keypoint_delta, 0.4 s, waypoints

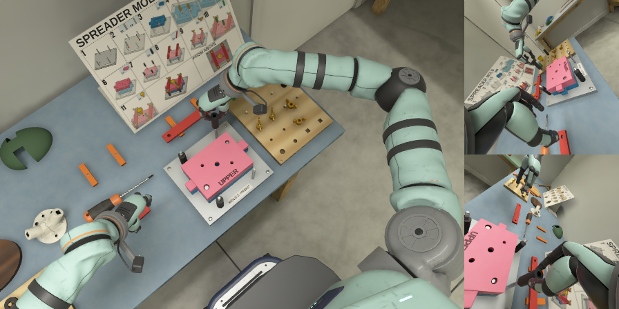R -48 824 398, 1 100 -1, -98 1 -17, 7, tips 13 24 104, 13 49 105, 6 38 53. L -197 812 155, -1 100 0, -33 0 -95, 27, tips 13 -12 105, 13 -67 105, 6 -37 62. Base. Camera 959, 0 94 34, 100 0 0

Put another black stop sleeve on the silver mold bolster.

R501529500492499499506499501t501511497i502490496m500499501 L500500500499500496501500504t500500500i500500500m500500500 B500500500
